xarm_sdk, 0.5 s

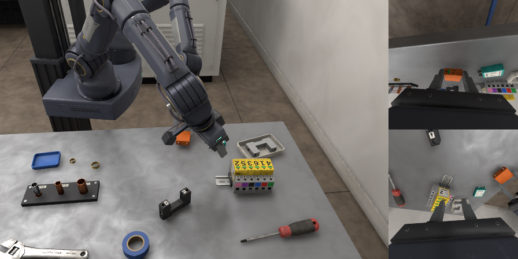R 495 -521 983, 36 29 -89, -59 80 2, 40. L 397 -344 883, 0 -63 -77, 100 -4 3, 44. Camera 444 -1119 1525, -1 77 -63, 100 5 4
right.set_servo_cartesian([495.4, -521.3, 982.5, 178.7, 27.3, -144.1])
right.set_gripper_position(309)
left.set_servo_cartesian([397.0, -343.6, 882.6, 177.8, 39.3, 86.5])
left.set_gripper_position(339)

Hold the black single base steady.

right.set_servo_cartesian([430.7, -589.4, 967.6, 178.9, 35.6, -141.4])
left.set_servo_cartesian([389.1, -363.7, 903.7, 163.0, 30.5, 64.0])
left.set_gripper_position(263)
